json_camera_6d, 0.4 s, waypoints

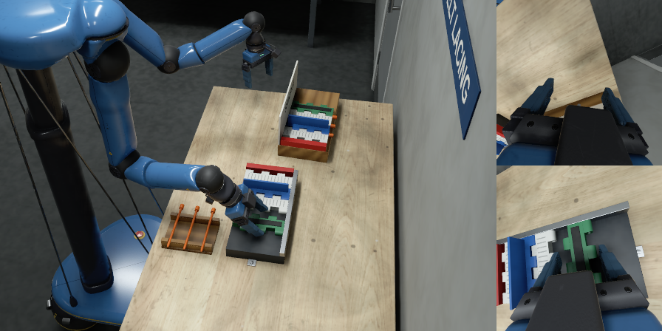R 34 159 1642, 61 54 57, -17 80 -58, 73. L 39 -320 2068, 9 73 68, 74 -50 45, 94. Base. Camera 2150, -1 -73 -68
{"right": {"position": [0.034, 0.159, 1.642], "rotation": [0.771, -0.259, -0.582, -0.169, 0.798, -0.579], "gripper": 0.073}, "left": {"position": [0.039, -0.320, 2.068], "rotation": [-0.667, -0.461, 0.585, 0.740, -0.502, 0.448], "gripper": 0.094}, "base": [0.000, 0.000, 0.000]}

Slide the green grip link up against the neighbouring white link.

{"right": {"position": [0.039, 0.144, 1.644], "rotation": [0.757, -0.178, -0.628, -0.163, 0.880, -0.446], "gripper": 0.073}, "left": {"position": [0.039, -0.320, 2.068], "rotation": [-0.667, -0.462, 0.585, 0.740, -0.502, 0.448], "gripper": 0.094}, "base": [0.000, 0.000, 0.000]}
